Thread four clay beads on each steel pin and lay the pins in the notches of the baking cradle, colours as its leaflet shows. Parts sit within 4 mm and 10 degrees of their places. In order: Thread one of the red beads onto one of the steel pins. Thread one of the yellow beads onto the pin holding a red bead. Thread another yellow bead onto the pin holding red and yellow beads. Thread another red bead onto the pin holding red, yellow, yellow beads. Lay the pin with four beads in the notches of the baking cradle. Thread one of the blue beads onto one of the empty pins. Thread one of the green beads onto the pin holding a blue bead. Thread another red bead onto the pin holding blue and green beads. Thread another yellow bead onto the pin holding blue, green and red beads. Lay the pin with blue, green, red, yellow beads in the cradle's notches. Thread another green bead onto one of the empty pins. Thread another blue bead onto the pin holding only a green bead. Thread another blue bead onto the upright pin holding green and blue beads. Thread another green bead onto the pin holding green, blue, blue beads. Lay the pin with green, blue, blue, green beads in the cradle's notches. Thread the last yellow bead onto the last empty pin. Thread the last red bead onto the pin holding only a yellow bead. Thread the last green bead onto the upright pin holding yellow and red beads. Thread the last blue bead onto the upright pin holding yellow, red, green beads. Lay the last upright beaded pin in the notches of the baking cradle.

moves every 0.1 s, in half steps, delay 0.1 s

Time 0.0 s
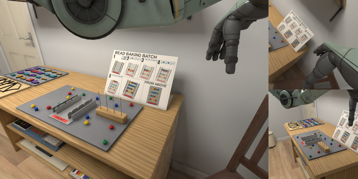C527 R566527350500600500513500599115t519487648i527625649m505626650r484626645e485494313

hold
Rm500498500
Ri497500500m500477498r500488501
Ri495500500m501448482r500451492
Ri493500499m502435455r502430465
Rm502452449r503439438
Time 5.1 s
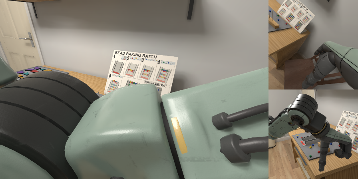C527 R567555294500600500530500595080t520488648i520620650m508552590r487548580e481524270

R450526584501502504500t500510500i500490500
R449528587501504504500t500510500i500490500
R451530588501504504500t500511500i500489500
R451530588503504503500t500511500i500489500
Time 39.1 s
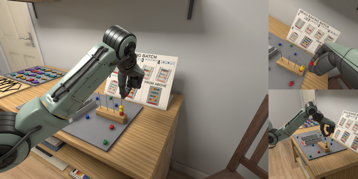C527 R494569377485598509546499589006t520538649i521572650m508553579r487550570e433557300

R498500501m500499502r500500502
R488500508
R478504516t501504499m500500502
R479506513
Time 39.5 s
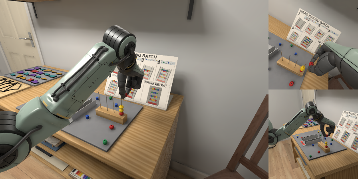C527 R493569378484598508546500589005t519538649i521572650m509552581r487550572e432557301

R486506509
R493508504
R498512501
R500514500
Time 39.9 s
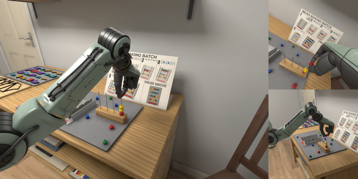C527 R490571380485598508546500589005t520538649i521573650m509553582r487550572e430558301

R500512500
R500506500
R500502500
hold
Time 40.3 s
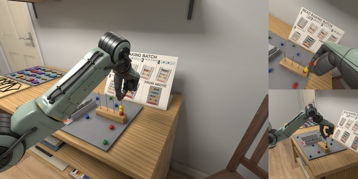C527 R490573380484598508546500589005t520538649i521573650m509553582r487550572e429558300

hold
R499516498t500502499i500498499
R497534499t500501500i500499500
R497538499t500499500i500501500
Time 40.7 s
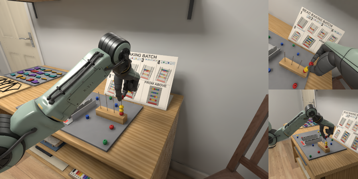C527 R490574380484598508546500589006t520538649i521573650m509553582r487550572e429558300

R499532498
R499518498t500499500i500501500
Rt500499500i499502500
R500500500t500496500i499504500
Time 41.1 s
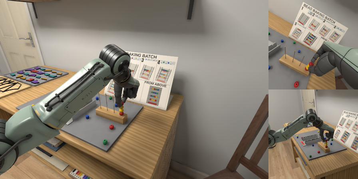C527 R489581380484598508546500589008t520537649i521574650m509553582r487550572e426559298

Rt500493500i499507500m500500503r500499503
Rt500494500r500499505
Rm499501504r500499506
Rt500501500i500500501m499500503r500499504
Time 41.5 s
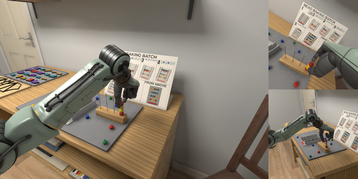C527 R489581380484598508546500589016t519531649i520580650m509553584r487549575e426560298

R498500501497500492500i500499500
R497500503492500482500i500499500m500500502r500500501
R493498504487500475500m500500502r500500501
R491498505484500470500m500500502
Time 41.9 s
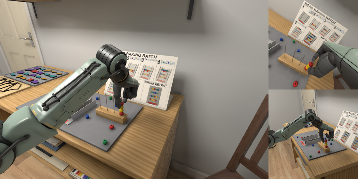C527 R490581380491599505546500589016t519532649i520580650m508553587r487548579e425560298

R491500505483500468500m500500502
R492502503484500470500
R494500502484500470500
R493502504483500468500
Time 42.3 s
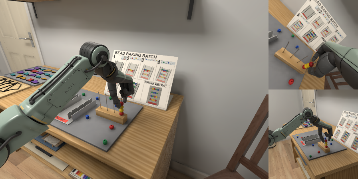C527 R489581380514599493546500589016t519532649i520580650m508553589r487548580e419561298

R491504505485498467500
R493504504485498469500
R494506502484500470500
R492508503484500470500
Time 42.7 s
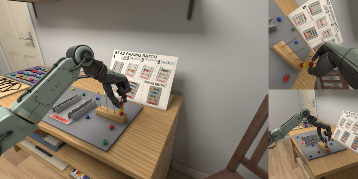C527 R488582380538591481545500589016t519532649i520580650m508553590r487548580e413562297

R493506504487500473500
R495504504490500476500
R496502501493500485500
hold
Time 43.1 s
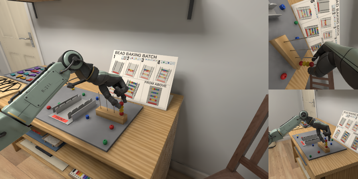C527 R488582381556578472546500589016t519532649i520580650m508553590r487548580e409563296

hold
Rt500502500i500498500
Rt500505500i500495500
Rt500506500i501494500
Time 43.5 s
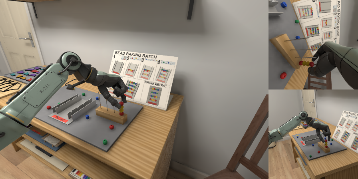C527 R488582381557577471546500589014t520533649i520580650m508553590r487548580e409563296

Rt500505500i501494500
Rt500505500i501494500
Rt500505500i500494500
Rt500503499i500497499
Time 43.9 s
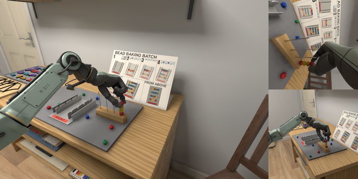C527 R488582381557577471546500589006t519538649i521574651m508553590r487548580e409563296

Rt501507498i501493498m500500497r500500497
Rt501507497i501493497m500499496r500500496
Rt501509498i502491498
Rm500500496r500500497
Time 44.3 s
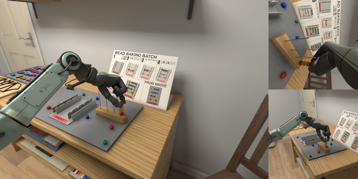C527 R488582381557577471546500589005t519538649i521572650m508552587r487548577e409563296

Ri501492498m500500496r500500497
R502500499501500502500
Rm500500496r500501497
hold
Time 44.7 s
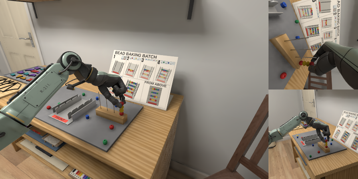C527 R488582380557577471546500589005t519538649i521572651m508552583r487548573e409563296

Rm500500496r500501497
R500500500501500502500
R502498499506500511500m500501497r500501497
R503496497512500523500
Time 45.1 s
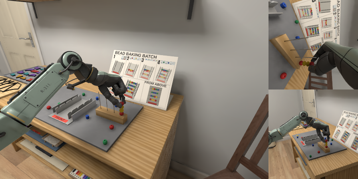C527 R488582381555579472545500589005t519538649i521572651m508552578r487550570e409563296

R504496494513500525500
R503494497511500520500
R499482498506500511500
R498466501
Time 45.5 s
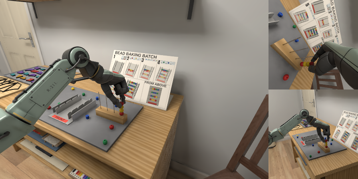C527 R488581380542588479545500589005t519538649i521572651m508554577r487550568e412563297

R500460500
R500460500
R500472500
hold
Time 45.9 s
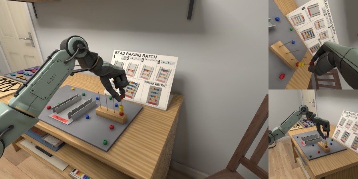C527 R488573380541589479545500589005t519538649i521572651m508554577r487550568e414562299

R498502501
R498508501
R500508500
R502506499
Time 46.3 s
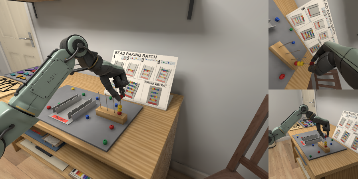C527 R488573380541589479545500589005t519538649i521572651m508554577r487550568e414562300

hold
hold
R513502494501500504500
R527506487504500505500
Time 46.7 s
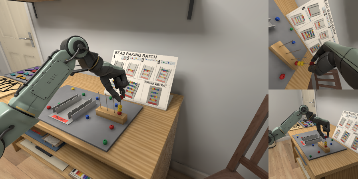C527 R488574380541589479545500589005t519538649i521572651m508554577r487550568e414562300

R538510481504500507500
R541514478505500509500
R541518478505500509500
R539522478505500509500
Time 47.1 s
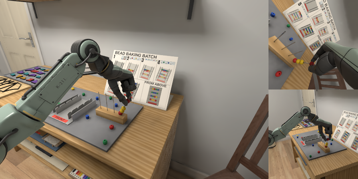C527 R496577376535592482545500589005t519538649i521572651m508554577r487550568e417561299

R538526481505500509500
R536530482505500509500
R532536483505500509500
R529538486506500511500
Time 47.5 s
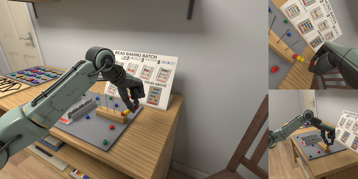C527 R504583372528595486545500589005t520538649i521572650m508554577r487550568e420561297

R523540488506500511500
R518540492506500511500
R509526495
hold
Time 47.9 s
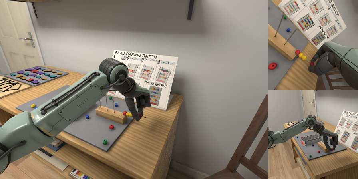C527 R509592370520597489545501589005t520539649i521572650m508554577r487550568e423561296

hold
hold
R502500499506500513500
R506498498513500527500t501512497i501490497r500501500
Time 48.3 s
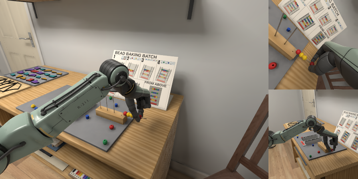C527 R508593370519598490545500589005t520539649i521572650m508554577r487550568e423561296

R509496495517502532500m500500499r500501499
R509496495517500532500i502489497
R507494496517500532500
R506492498516500530500
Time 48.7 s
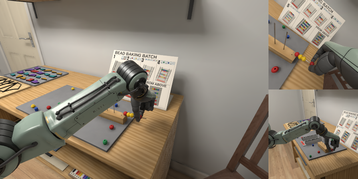C527 R509592369495600503545500589005t519539649i521572651m508554576r487551568e431559296

R506494498515500531500
R506492498515500533500
R500484500517500532500
R494478500517500532500
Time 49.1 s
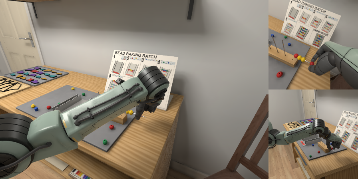C527 R509590370470594515545500589005t519539649i522572651m508554576r487551567e439555296

R492474503516500530500
R491474505515500531500
R484472510515500533500
R477470512516500530500
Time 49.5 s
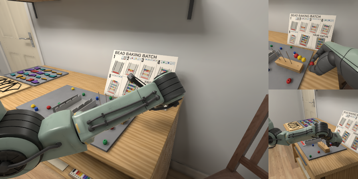C527 R506584371449582526545500589005t519539649i522572651m508554576r487551567e446552296

R475472513513500527500
R476478510510500522500
R485488507506500511500
hold
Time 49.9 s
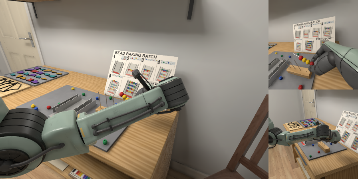C527 R500578374435569533545500589005t519539649i522572651m508554576r487551567e447551295

hold
hold
R473482494495500497500
R444468491490498495500
R418474494487496492500
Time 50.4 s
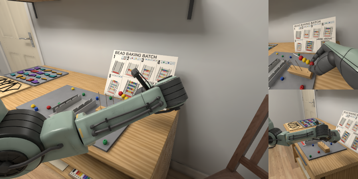C527 R498576373435569532545501589005t519539649i522572651m508554576r487551567e445553295

R403490499484494491500
R398502503482492491500
R399506506480492490500
R399510513480492490500
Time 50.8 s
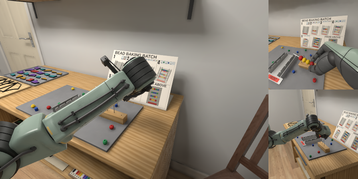C527 R478573372440577521543508590005t519539649i522572651m508554576r487551567e431559294

R398514517480492490500t502512496
R399516521479492488500
R403518526479494488500
R405522530482494489500
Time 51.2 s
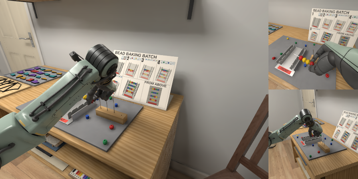C527 R456577375447585505539519590004t520540649i522572651m508554576r487551567e419562293

R406526534482492491500
R410532539482494491500
R418538538484494491500
R439542531489496493500
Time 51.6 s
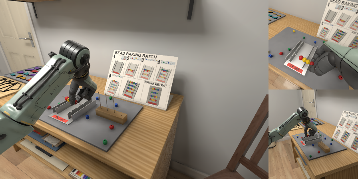C527 R435583382455589489537529588004t520540649i521572651m508554576r487551567e411563295

R461540523492498494500
R482524510
hold
hold
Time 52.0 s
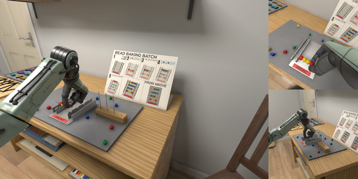C527 R425591387459589481536534587004t520540649i521572651m508554576r487551567e408563297

hold
hold
R500506500498498494500
R500514500494496487500
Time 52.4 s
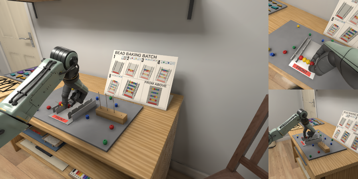C527 R425591387459590482536534587004t520540649i521572651m508554576r487551567e408563297

R498518501490498484500
R498516501493500485500
R498512501
R496508501500500500500
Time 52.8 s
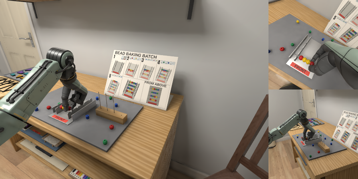C527 R426594387469592477539535585004t520540649i521572651m508554576r487551567e407563297

R493508504502500506500
R489510506504500507500
R491508505
Rt502511497
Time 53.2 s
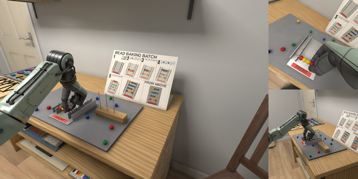C527 R424597388467592478538535586004t520540649i521572651m508554576r487551567e407563297

R504502499
R507502496
R505506496501500502500
R502508499
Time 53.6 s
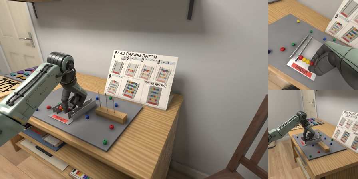C527 R424597387466592478538534586004t520540649i522572651m508554576r487551567e407563296

R502504499501500502500
R500500500
R500500500
hold
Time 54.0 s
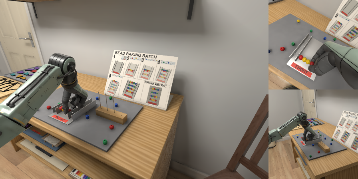C527 R424598387465591479537534586004t520540649i522572651m508554576r487551567e407563296

Rt501508498i501491497
Rt500503499i500497499
R502500499t500499500i500501500
hold
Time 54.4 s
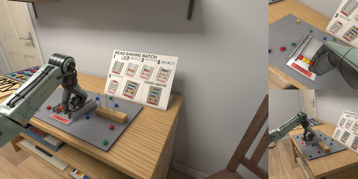C527 R424598387465591479537534586005t520539649i521572651m508554576r487551567e407563296

R502500499t500499500i500501500
Ri500501500
Rt500497500i499503500
Rt500494500i499507500m500500502r500499503
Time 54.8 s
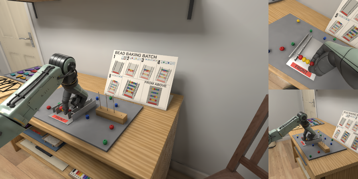C527 R425598387465591479537534586008t520537649i521574651m508554576r487551567e407563296

Rt500495500i499505499m500500505r500497507
Rt500498500i500502499m500499505r500497508
Rm500499509r500498508
R500496500t499500500i500501500m500500505r500500505
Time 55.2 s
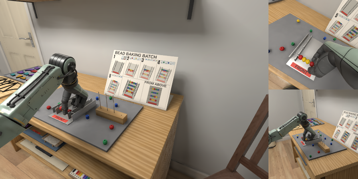C527 R425598387465591479537534586015t520532649i520580650m508553580r487549574e407563296

R499478498t500499500m500501505r500500504
R500456500m500500503
R504440505m500500504
R510432511
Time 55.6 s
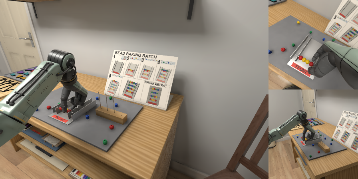C527 R425593387465591479537534586016t520532649i521581650m508553587r487548579e407563297

R532438532
R558450552
R575474561
R585496560501500497500
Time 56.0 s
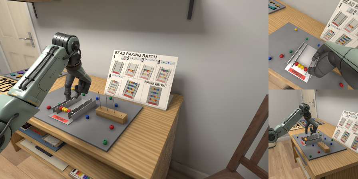C527 R432580394465591479537534586016t520532649i521581650m508553589r487548580e414559309

R589512550508502493500
R591520539517504488500
R592528530522504484500
R594536523524504484500
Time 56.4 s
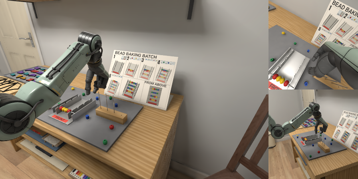C527 R452582406468594484539528587016t520532649i521581650m508553589r487548580e423554318

R592544516524504484500
R587550507523506482500
R568554501520506485500
R541552497515504489500
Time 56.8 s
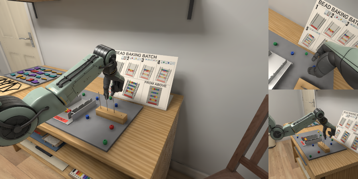C527 R473591410479598501544509589016t520532649i521581650m508553589r487548580e426554314

R520534496510502492500
R506514498
hold
hold
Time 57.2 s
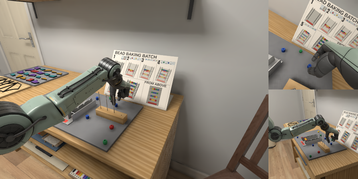C527 R479598410484598508546500589016t520532649i521581650m508553589r487548580e426556310

R497520497t500502500i500499500
R497536497t500505500i500495500
R497530499t500505500
R500514500t499505500i500495500
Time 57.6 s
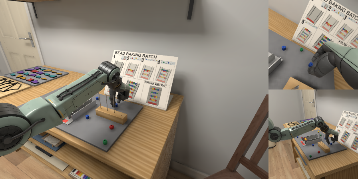C527 R479602410484598508546500589014t520533649i521580650m508553589r487548580e425557309

Rt500505500i501495500
Ri501495500
Rt500505500i501495500
Rt499505500i500495500
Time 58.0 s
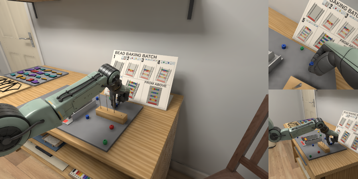C527 R479604410484598508546500589005t520539649i521573650m508553589r487548580e425557309

Rt500502499i500498499
Rt500506498i501495498m500500498r500500498
Rt500507498i501495498m500499496r500500496
Ri501494499
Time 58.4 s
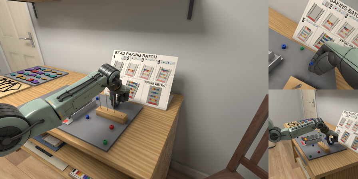C527 R479604410485598508546500589004t520539649i521571650m508553589r487548579e425557309

Rt500507498m500500496r500500496
R500498500m500500496r500500497
R500490500m500500496r500500497
R504460499t501504499i501496498m500500496r500501497
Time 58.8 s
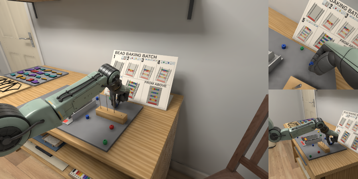C527 R479603410485598508546500589002t519541649i522571651m508553584r487548574e425557309

R510428492m500501498
R523412482r500501500
R534410470i500496499m500500501
R537418452
